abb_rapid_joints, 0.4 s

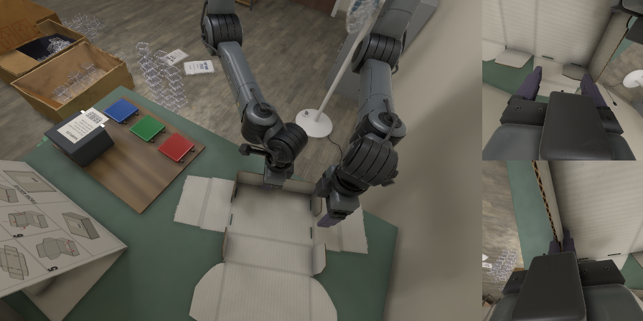R joints 19 -6 -25 68 -32 -88 -30, 476 -22 862, 1 -4 -100, 100 -4 1, 7. L joints 23 -6 -11 74 -14 -96 -63, 554 110 933, 4 0 -100, -100 -1 -4, 78. Torso joints 581. Base. Camera 770 -116 1457, -52 2 -85, -10 99 8
T_ROB_R: MoveAbsJ [19.1,-5.8,-25.1,68.4,-31.9,-88.3,-30.1], vmax, fine, tool0;
T_ROB_R: g_MoveTo 7.0;
T_ROB_L: MoveAbsJ [22.8,-5.7,-11.2,74.1,-14.4,-95.5,-62.6], vmax, fine, tool0;
T_ROB_L: g_MoveTo 78.2;
Set_torso [580.7];
Set_base [0.0,0.0,0.0];

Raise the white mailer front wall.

T_ROB_R: MoveAbsJ [18.4,-5.7,-24.7,69.0,-32.7,-88.9,-30.7], vmax, fine, tool0;
T_ROB_R: g_MoveTo 0.0;
T_ROB_L: MoveAbsJ [27.3,-4.6,-13.1,68.5,-13.5,-89.6,-61.5], vmax, fine, tool0;
Set_base [0.1,0.0,0.0];
